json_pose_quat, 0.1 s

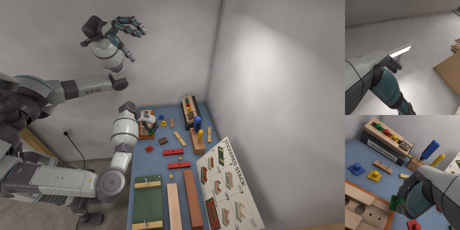R 664 209 99, 0 1 -100, 100 -3 0, 13, tips 21 39 153, 34 73 155, 9 71 154. L 669 105 721, 71 -46 -54, -38 40 -83, 119, tips 21 14 152, 30 -130 154, 6 -130 154. Base. Camera 757 -544 962, 6 71 -70, 99 -10 -1
{"right": {"position": [0.664, 0.209, 0.099], "rotation": [0.003, -0.716, -0.698, -0.006], "gripper": 0.013, "thumb": [0.021, 0.039, 0.153], "index": [0.034, 0.073, 0.155], "middle": [0.009, 0.071, 0.154]}, "left": {"position": [0.669, 0.105, 0.721], "rotation": [0.256, -0.368, 0.797, -0.405], "gripper": 0.119, "thumb": [0.021, 0.014, 0.152], "index": [0.030, -0.130, 0.154], "middle": [0.006, -0.130, 0.154]}, "base": [0.000, 0.000, 0.000]}

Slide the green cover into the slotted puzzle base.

{"right": {"position": [0.630, 0.186, 0.086], "rotation": [0.003, -0.733, -0.680, 0.000], "gripper": 0.001, "thumb": [0.023, 0.052, 0.150], "index": [0.032, 0.065, 0.153], "middle": [0.009, 0.066, 0.152]}, "left": {"rotation": [0.257, -0.369, 0.796, -0.405]}}
